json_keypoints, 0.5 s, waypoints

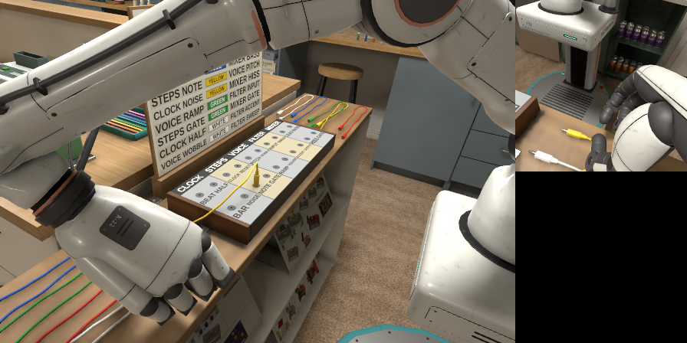R 467 315 39, 2 -42 -91, -100 -6 0, 7, tips 24 46 155, 25 88 157, 9 61 105, -14 56 94, -30 56 84. Base. Camera 234 579 421, 40 -76 -51, -87 -50 6
{"arm": {"points": [463.7, 365.4, 148.3, 480.2, 315.8, 39.4, 453.0, 314.3, 39.3], "thumb": [24.3, 46.0, 154.5], "index": [25.0, 87.8, 156.9], "middle": [8.9, 61.2, 105.1], "ring": [-13.7, 56.5, 93.5], "little": [-30.2, 55.6, 84.3]}, "base": [0.0, 0.0, 0.000]}

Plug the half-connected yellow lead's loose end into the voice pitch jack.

{"arm": {"points": [464.1, 328.9, 114.8, 481.6, 280.0, 5.8, 454.5, 278.5, 5.6], "thumb": [24.2, 46.0, 154.5], "index": [25.1, 87.7, 156.7], "middle": [8.8, 61.7, 104.8], "ring": [-13.7, 56.8, 92.7], "little": [-29.9, 55.5, 84.3]}}
